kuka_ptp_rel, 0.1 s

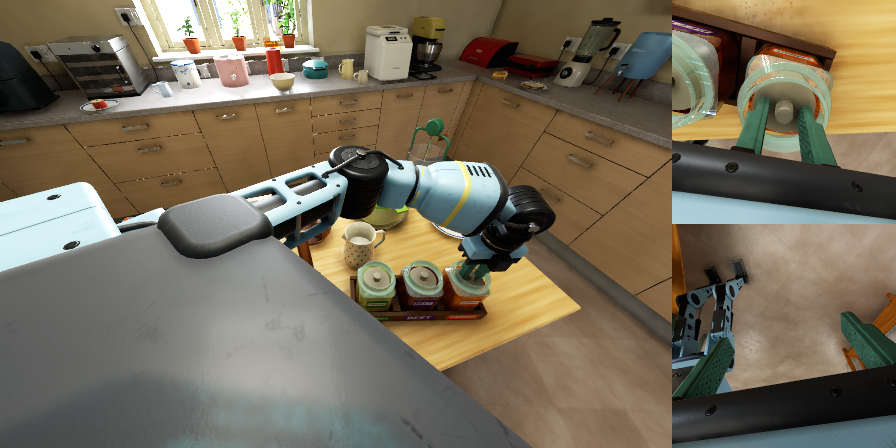R joints 17 103 9 116 -67 107 -151, 285 -460 351, -23 0 -97, 0 -100 0, 110. L joints 97 3 -97 59 -91 81 -79, 546 3 139, -1 0 -100, 70 -72 0, 30. Torso joints 494. Base. Head 42 46. Camera 104 54 620, 52 46 -72, 67 -74 0

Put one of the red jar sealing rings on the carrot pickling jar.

R: PTP_REL {A1 -0.06, A2 0.04, A3 0.04, A4 0.00, A5 0.03, A6 -0.04, A7 0.01}
L: PTP_REL {A1 1.00, A2 0.83, A3 0.46, A4 1.40, A5 0.47, A6 0.91, A7 0.47}
